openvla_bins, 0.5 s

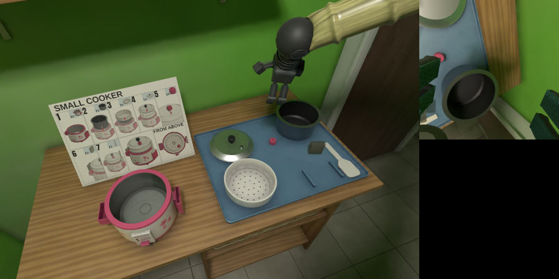R 215 -175 744, 10 22 97, 18 -96 20, 112. Base. Camera 1531, -6 -68 -73

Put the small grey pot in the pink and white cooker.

155 158 137 72 143 163 255 128 128 128
